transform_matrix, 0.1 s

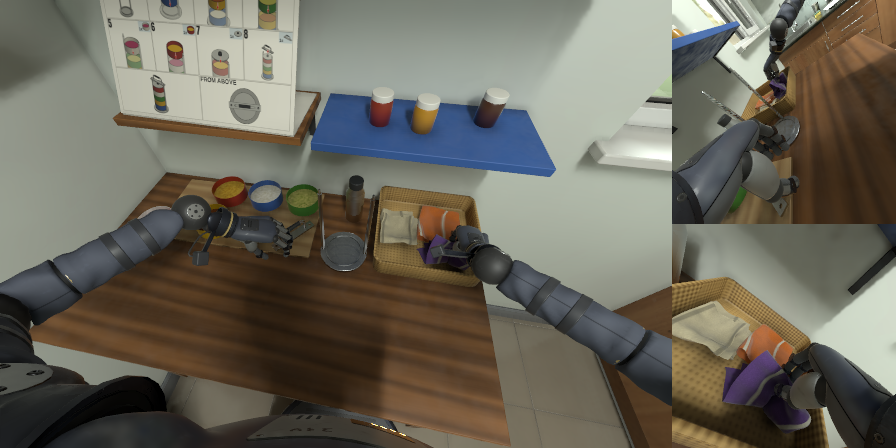R 569 -262 67, 23 -2 -97, 97 -10 23, 0, tips 16 44 124, 21 62 124, 4 55 127, -12 53 122, -28 55 109. L 458 218 113, 6 -17 -98, -29 94 -18, 40, tips 15 -20 125, 21 -75 125, 4 -75 125, -13 -75 122, -28 -77 109. Base. Head 8 52. Camera 124 10 698, 61 9 -79, 14 -99 0
right matrix: 0.105 0.968 0.228 0.569 0.994 -0.103 -0.021 -0.262 0.003 0.229 -0.974 0.067; gripper: 0.000; thumb: 0.016 0.044 0.124; index: 0.021 0.062 0.124; middle: 0.004 0.055 0.127; ring: -0.012 0.053 0.122; little: -0.028 0.055 0.109
left matrix: -0.955 -0.290 0.056 0.458 -0.296 0.940 -0.169 0.218 -0.004 -0.178 -0.984 0.113; gripper: 0.040; thumb: 0.015 -0.020 0.125; index: 0.021 -0.075 0.125; middle: 0.004 -0.075 0.125; ring: -0.013 -0.075 0.122; little: -0.028 -0.077 0.109
base: 0.000 0.000 0.000
head: 0.140 0.908

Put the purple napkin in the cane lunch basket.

right matrix: 0.105 0.976 0.192 0.569 0.994 -0.104 -0.017 -0.261 0.003 0.193 -0.981 0.060; thumb: 0.016 0.058 0.118; index: 0.021 0.058 0.123; middle: 0.004 0.049 0.124; little: -0.028 0.056 0.109
head: 0.142 0.908
